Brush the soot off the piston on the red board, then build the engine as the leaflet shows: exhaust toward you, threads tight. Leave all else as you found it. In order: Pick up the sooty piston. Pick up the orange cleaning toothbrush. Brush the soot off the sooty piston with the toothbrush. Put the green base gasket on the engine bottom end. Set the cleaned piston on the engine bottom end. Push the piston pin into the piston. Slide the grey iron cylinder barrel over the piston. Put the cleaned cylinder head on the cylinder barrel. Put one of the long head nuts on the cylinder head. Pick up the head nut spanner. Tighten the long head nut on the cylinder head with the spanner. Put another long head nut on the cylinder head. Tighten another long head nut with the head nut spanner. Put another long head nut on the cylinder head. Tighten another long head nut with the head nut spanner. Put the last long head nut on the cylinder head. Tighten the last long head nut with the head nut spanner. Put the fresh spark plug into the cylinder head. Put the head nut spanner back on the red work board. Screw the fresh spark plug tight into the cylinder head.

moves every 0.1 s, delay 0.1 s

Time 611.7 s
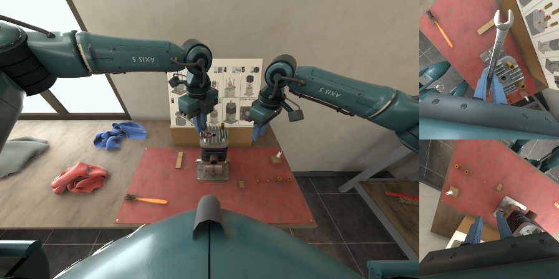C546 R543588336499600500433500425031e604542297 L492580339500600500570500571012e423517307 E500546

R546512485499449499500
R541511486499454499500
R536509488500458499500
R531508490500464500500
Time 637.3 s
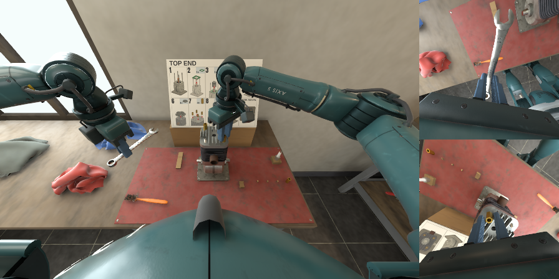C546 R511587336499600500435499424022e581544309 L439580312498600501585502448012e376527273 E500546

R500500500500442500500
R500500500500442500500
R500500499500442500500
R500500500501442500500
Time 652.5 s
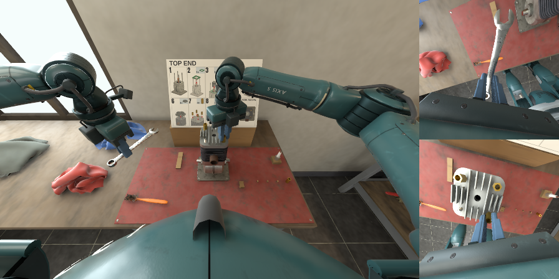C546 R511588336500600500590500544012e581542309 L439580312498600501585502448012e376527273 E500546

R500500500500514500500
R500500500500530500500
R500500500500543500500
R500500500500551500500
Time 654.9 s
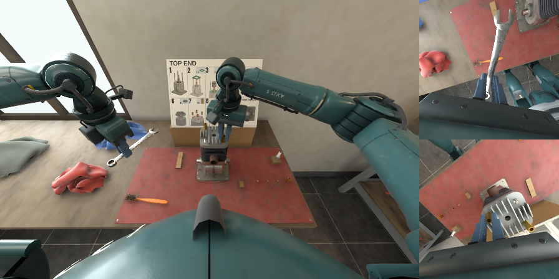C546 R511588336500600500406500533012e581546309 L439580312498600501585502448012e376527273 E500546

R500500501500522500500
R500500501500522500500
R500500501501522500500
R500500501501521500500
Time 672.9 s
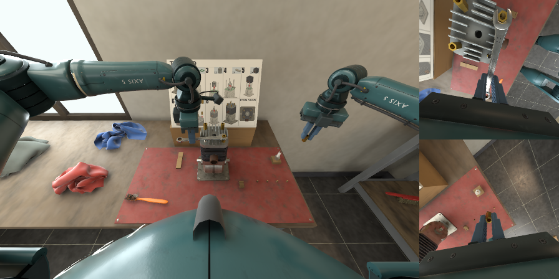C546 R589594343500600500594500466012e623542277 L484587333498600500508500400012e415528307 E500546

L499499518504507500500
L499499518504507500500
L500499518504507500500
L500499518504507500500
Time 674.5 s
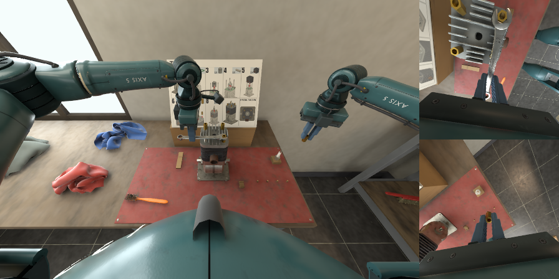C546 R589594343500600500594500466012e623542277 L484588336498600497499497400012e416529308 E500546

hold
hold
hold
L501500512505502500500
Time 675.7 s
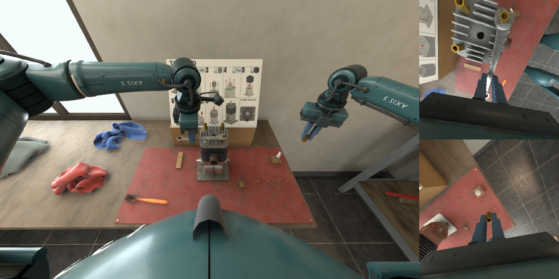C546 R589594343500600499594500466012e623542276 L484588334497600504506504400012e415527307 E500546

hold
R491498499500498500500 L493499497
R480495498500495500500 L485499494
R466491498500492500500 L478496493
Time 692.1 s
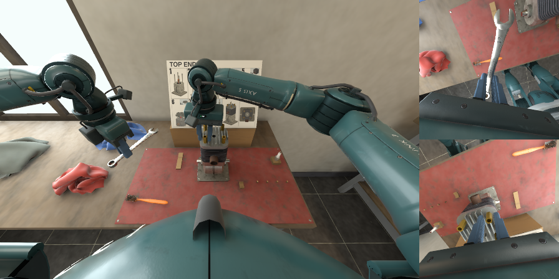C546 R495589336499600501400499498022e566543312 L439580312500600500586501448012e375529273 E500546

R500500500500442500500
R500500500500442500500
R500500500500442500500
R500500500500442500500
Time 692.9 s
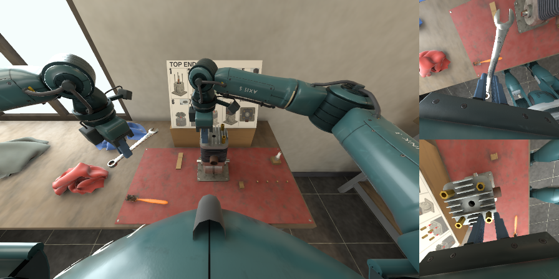C546 R495589335499600500513500401022e566542312 L439580312500600500586501448012e375529273 E500546

R500500500500442500500
R500500500500442500500
R500500500500442500500
R500500500500442500500
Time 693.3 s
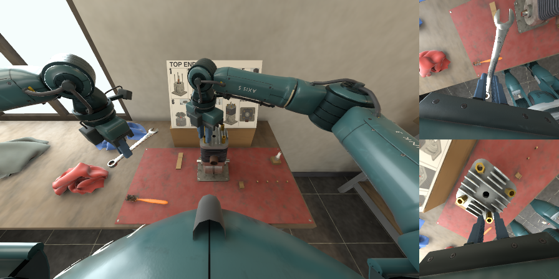C546 R495589335500600499583499444022e566541312 L439580312500600500586501448012e375529273 E500546

R500500500500442500500
R500500500500444500500
R500500500500449500500
R500500500500458500500
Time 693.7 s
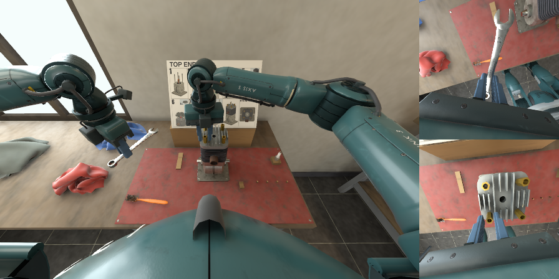C546 R495589336500600499597500523022e566540312 L439580312500600500586501448012e375529273 E500546

R500500500501475500500
R500500499501491500478
hold
R501500500
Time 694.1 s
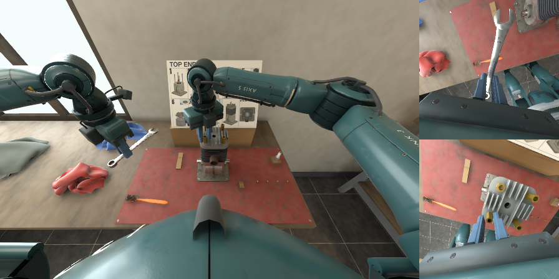C546 R495589335500600500586500551016e566540312 L439580312500600500586501448012e375529273 E500546

hold
R500500500499503500500
R500500500499517500500
R499500500500533500500
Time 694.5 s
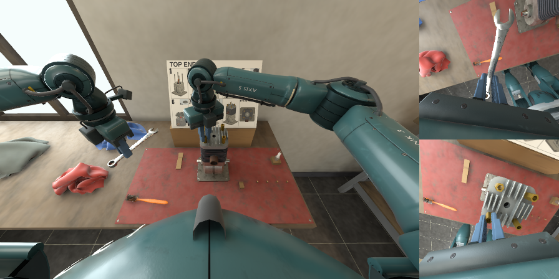C546 R495589336500600500588500548012e566540312 L439580312500600500586501448012e375529273 E500546

R499500500500547500500
R499500500500555500500
R499500500499558500500
R499500500499559500500
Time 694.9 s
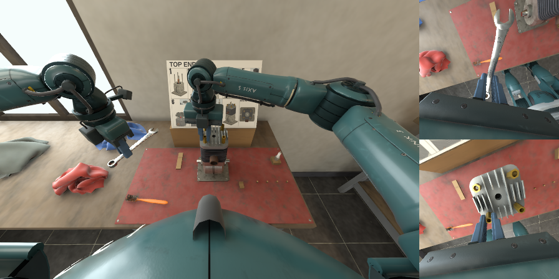C546 R495589335501600500598499480012e566540312 L439580312499600500586501448012e375529273 E500546

R499500500500560501500
R499500500500559501500
R499500500500559501500
R499500500500560501500
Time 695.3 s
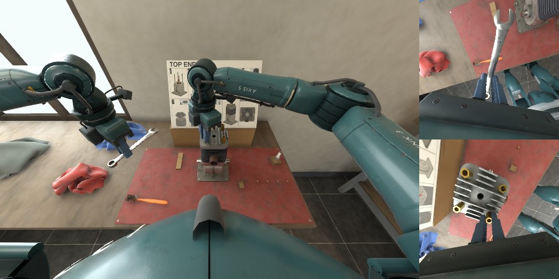C546 R495589335500600499548499412012e566541312 L439580312500600500586501448012e375529273 E500546

R499500500500559501500
R499500500500559501500
R499500500500560501500
R499500500500560501500
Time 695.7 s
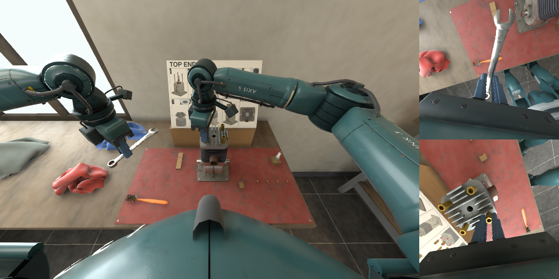C546 R495589335500600500464500407012e566541312 L439580312500600500586501448012e375529273 E500546

R499500500500559501500
R499500500501559501500
R499500500501559501500e500505500
R499500500500560501500
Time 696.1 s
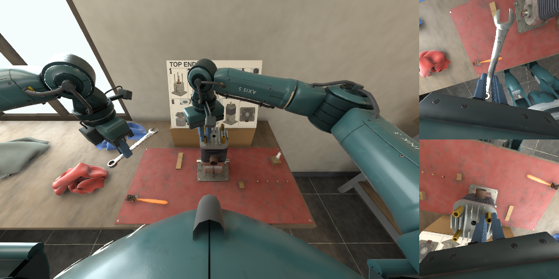C546 R495589335500600500406500466012e566542312 L439580312500600500586501448012e375529273 E500546

R499500500500560501500
R499500500500559501500
R499500500500559501500
R499500500500560501500
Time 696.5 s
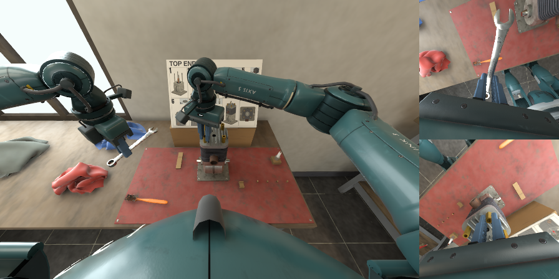C546 R495588335501600500413500549012e566543312 L439580312499600500586501448012e375529273 E500546

R500500500501560501500
R500500500501558501500
R500500500500552501500
R500500500500543501500
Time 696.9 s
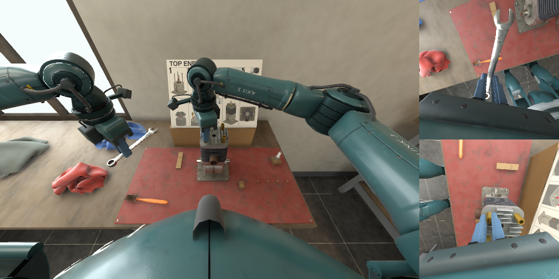C546 R495588335501600500480500598012e566543312 L439580312500600500586501448012e375529273 E500546

R499500500500525500500
R499500500500509500500
hold
hold
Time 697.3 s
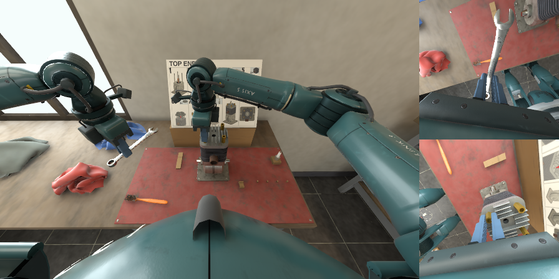C546 R495588336501600500511500599012e565544312 L439580312499600500586501448012e375529273 E500546

R500500500500500500510
hold
hold
hold
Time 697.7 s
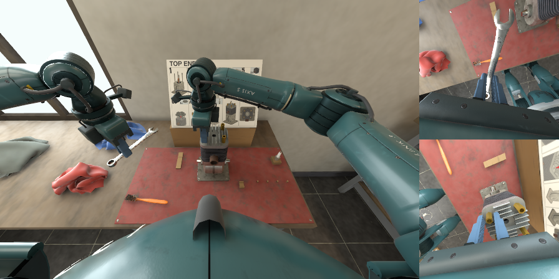C546 R495588335501600500511500599022e565544312 L439580312500600500586501448012e375529273 E500546

R500500500500492500500
R500500500500477500500
R500500500500462500500
R500500500500451500500
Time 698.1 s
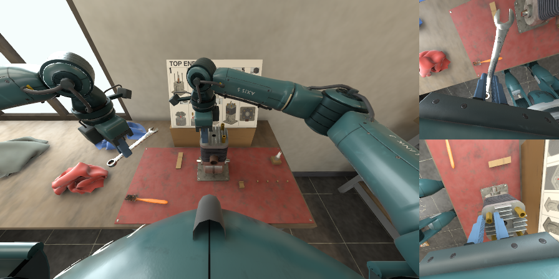C546 R495588335501600500489500599022e565544312 L439580312500600500586501448012e375529273 E500546

R500500500500446500500
R500500500500445500500
R500500500501445500500
R500500500501445500500
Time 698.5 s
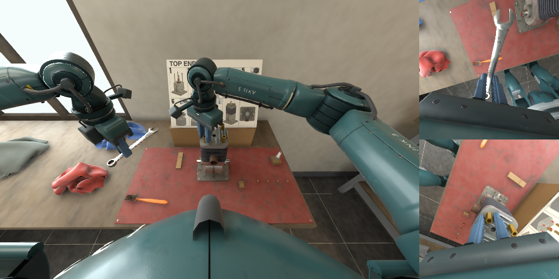C546 R495588335500600500423500563022e566543312 L439580312500600500586501448012e375529273 E500546

R500500500500444500500
R500500500500445500500
R500500500500445500500
R500500500500444500500
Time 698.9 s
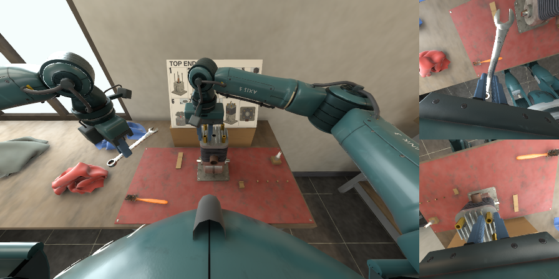C546 R495589335499600501401499488022e566542312 L439580312500600500586501448012e375529273 E500546

R499500500500444500500
R499500500500445500500
R500500500501445500500
R500500500501445500500
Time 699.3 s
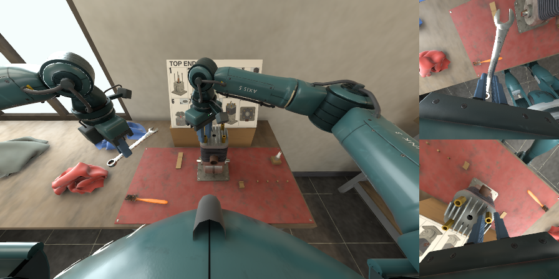C546 R494589335499600500440499420022e566541312 L439580312500600500586501448012e375529273 E500546

R501500500500445500500
R500500500500444499500
R500500500500444500500
R500500499500445500500
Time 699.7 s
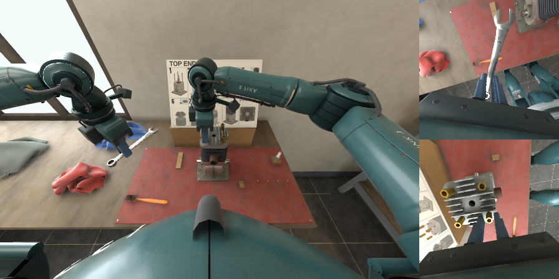C546 R495589335500600499516500401022e566541312 L439580312500600500586501448012e375529273 E500546

R501500500500448500500
R500500500500454500500
R500500500500468500500
R500500500500485500500
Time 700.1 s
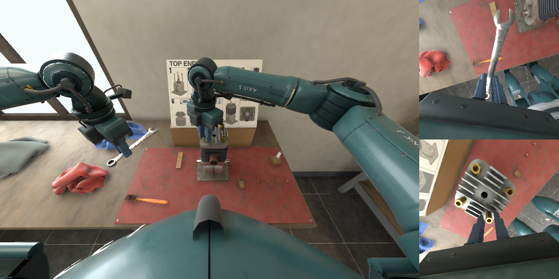C546 R495589335500600499576499435022e566540312 L439580312500600500586501448012e375529273 E500546

R500500500500496500478
hold
hold
hold
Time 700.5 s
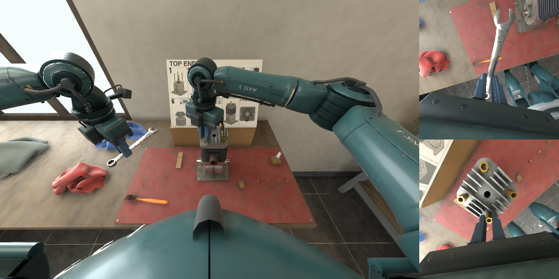C546 R495589335500600499581499441013e566540312 L439580312500600500586501448012e375529273 E500546

hold
hold
R500500500500508500500
R500500500500523500500
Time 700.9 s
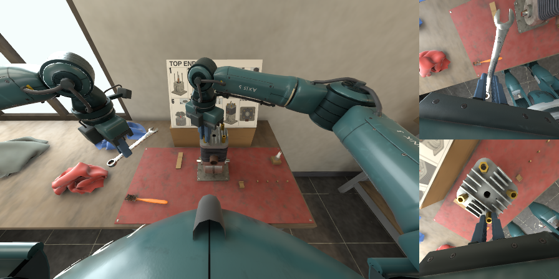C546 R495589335500600499580499440012e566540312 L439580312500600500586501448012e375529273 E500546

R500500500500537500500
R500500500500547500500
R500500500500552500500
R500500500500554500500
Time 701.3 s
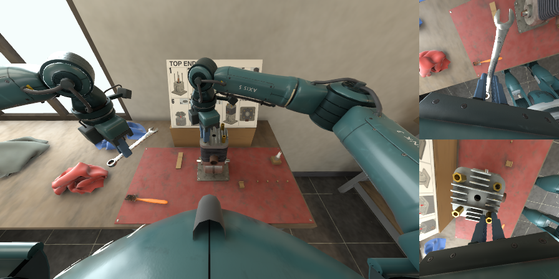C546 R495589335500600499536499407012e566540312 L439580312500600500586501448012e375529273 E500546

R500500500500554500500
R500500500500554500500
R500500500500554500500
R500500500500554501500
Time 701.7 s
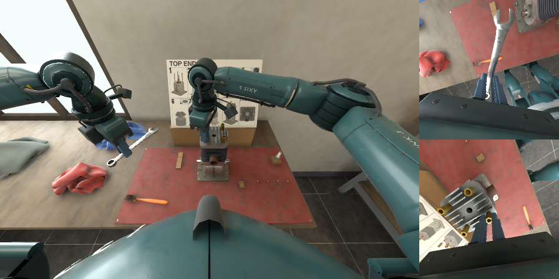C546 R495589336500600500459500409012e566541312 L439580312500600500586501448012e375529273 E500546

R500500500500554501500
R500500500500554501500
R500500500500554501500
R499500500500554501500e498506500
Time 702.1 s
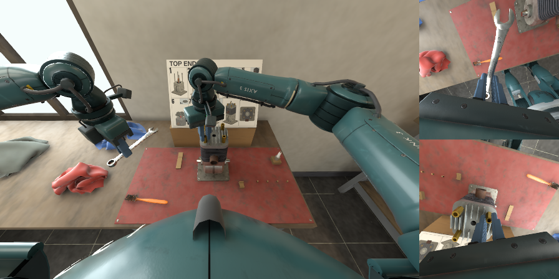C546 R495589336500600501406500465012e566541312 L439580312500600500586501448012e375529273 E500546

R499500500500551501500
R499500500500544501500
R499500500500536501500
R499500500500528501500
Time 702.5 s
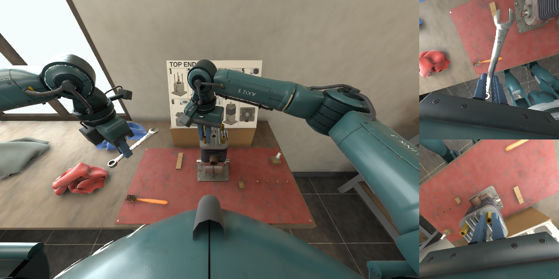C546 R495589336500600501406500533012e566544312 L439580312500600500586501448012e375529273 E500546

R499500500500523501500
R499500500500522501500
R499500500500521501500
R499500500500521501500
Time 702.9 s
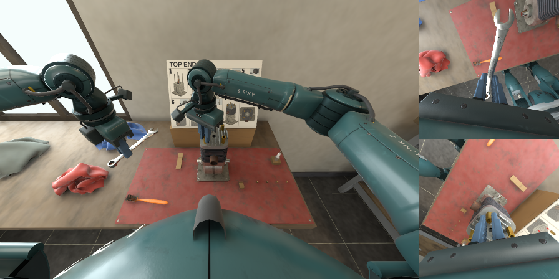C546 R495589336501600501423500563012e566544312 L439580312500600500586501448012e375529273 E500546

R499500500500521501500
R499500500500521501500
R499500500500517501500
R499500500500509501500
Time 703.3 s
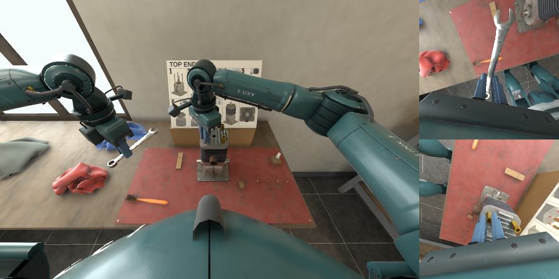C546 R495589336501600500445500583012e565544312 L439580312499600500586501448012e375529273 E500546

hold
hold
R499500500500500501516
hold
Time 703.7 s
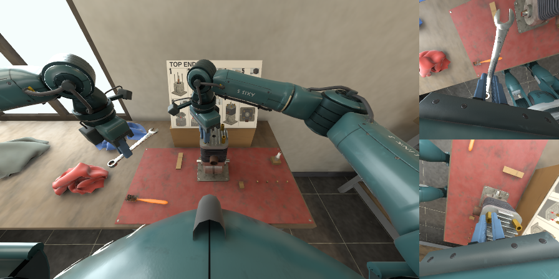C546 R495589336501600500448500586012e565545312 L439580312499600500586501448012e375529273 E500546

hold
hold
hold
hold
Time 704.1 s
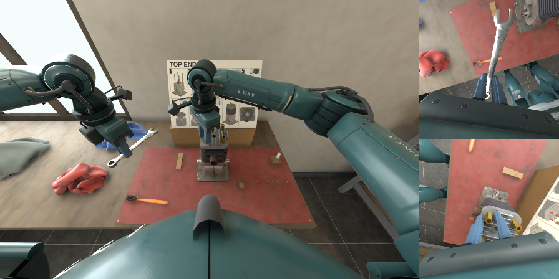C546 R495589336500600500448500586028e565545312 L439580312500600500586501448012e375529273 E500546

hold
R500490500
R501479500500500500514 L501500500
R502472500500499500500e500482501 L505500501500497500500
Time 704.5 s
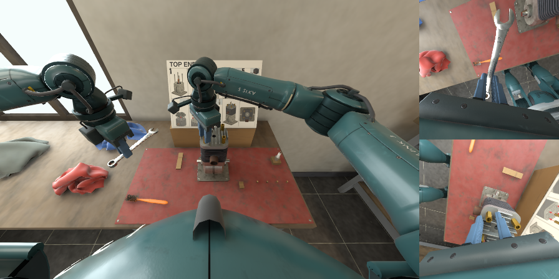C546 R495587336500600501448500586028e566544312 L439580312500600500586501448012e375529273 E500546

R504473500500496500500e502475500 L510500502500493500500
R508482502500492500500e507481499 L517500503500488500500
R512492503500488500500e511490498 L523500505500483500500
R518500504500482500500e514499498 L531500506500478500500
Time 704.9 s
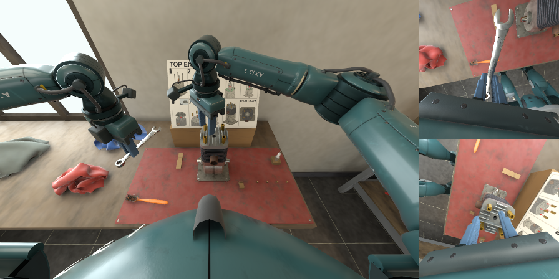C546 R497578336500600501442500581042e567536312 L444581313499600500592501460012e378528277 E500546

R523503505500477500500 L538500508500473499500
R528504506500472500500 L545500509500468499500
R533505507501466500500 L550501510500464500500
R539506508501460500500 L553500511500462500500
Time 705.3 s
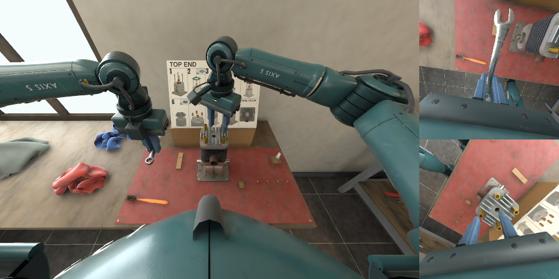C546 R507579338500600501417499555042e575536311 L461581316500600500600500501012e389525289 E500546

R544507508500456499500 L552500510501462499500
R548507509500451499500 L547500509501466499500
R551507510500448499500 L540501508500470499500e538492517
R552507511500447500500 L532501507500476499500
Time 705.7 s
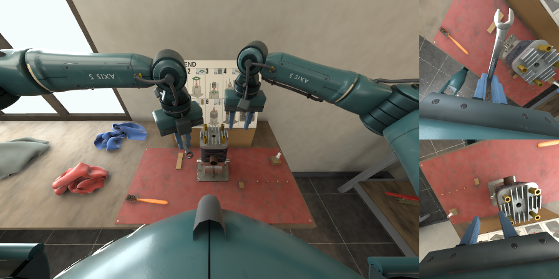C546 R526582342499600501400499491042e589538306 L482581321500600500587500550012e407522302 E500546

R552508511500446499500 L526500505501481500500
R552508511500446499500 L518499503500487500500
R552508510500447499500 L512499503500491500500
R551507510500448500500 L506500502
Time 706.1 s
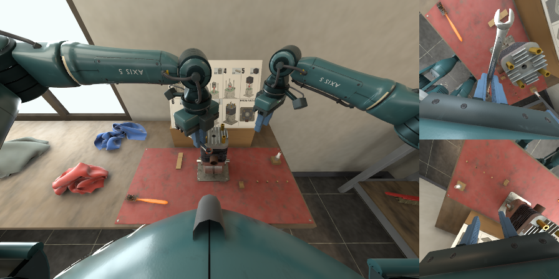C546 R548585347499600500435499424042e602540298 L492581323500600500571500570012e418520306 E500546

R548507510500449500500
R544507509500454499500 L500500500500500500500
R539506508500459499500
R534505507500465500500
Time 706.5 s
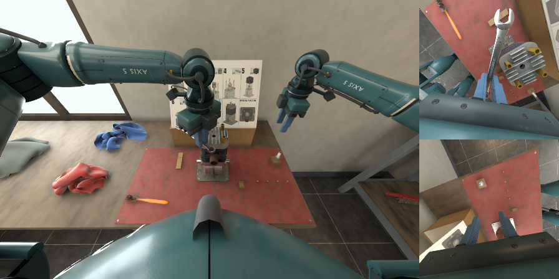C546 R568588351499600499499499400042e611541291 L493581323500600500569500572012e420520307 E500546

R529505506500470500500
R523507504501476499500
R518512503501481499500
R513524503500486500500
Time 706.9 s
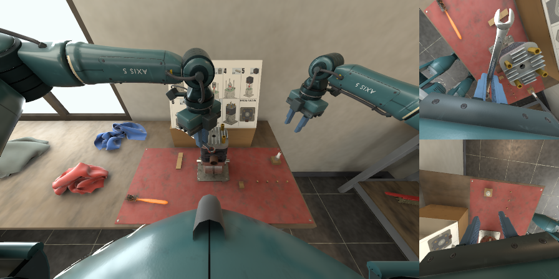C546 R579590353500600500539500408042e614542287 L493581323500600500569500572012e420520307 E500546

R509537502500490500500
R505553502500494500500
R503563501
R501563500
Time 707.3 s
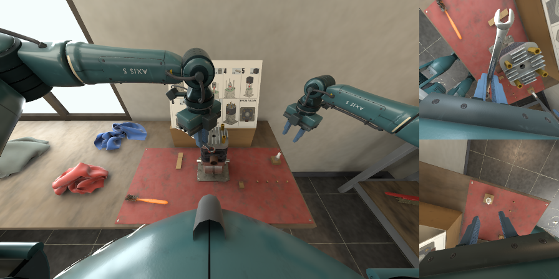C546 R583608354499600499550499413042e615547286 L493581323500600500569500572012e420520307 E500546

R500555500
R500542500
R499528500
R500513500
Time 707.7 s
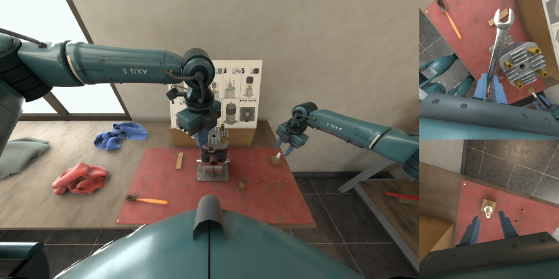C546 R583629354499600499550499413042e612556287 L493581323500600500569500572012e420520307 E500546

hold
R500500500
hold
hold
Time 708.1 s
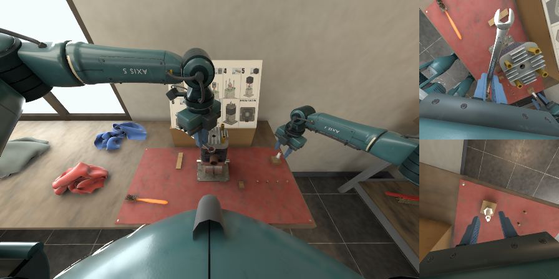C546 R583632354499600499550500413042e611558287 L493581323500600500569500572012e420520307 E500546

hold
hold
R500506500e500507500 Le499504499
R499512501500499500500
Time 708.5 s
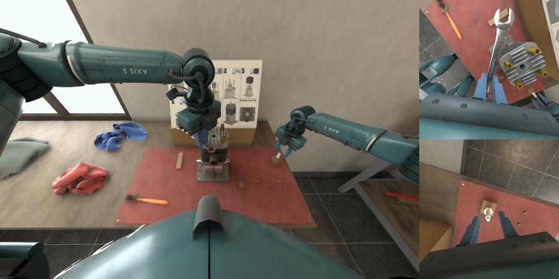C546 R583632354499600499550500413042e611558287 L493581323500600500569500572012e420520307 E500546

R499517501
R499518501
R500518499
R500513500500500500468
